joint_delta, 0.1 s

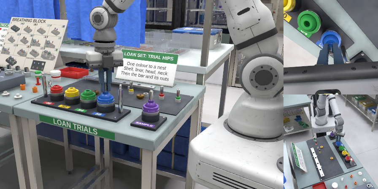R joints -16 22 114 0 44 46, 511 126 86, 1 0 -100, -51 -86 0, 11. Torso joints 421. Camera -105 752 359, 57 -76 -32, -80 -60 2

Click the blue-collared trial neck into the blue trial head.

R500508503500492500496 T499
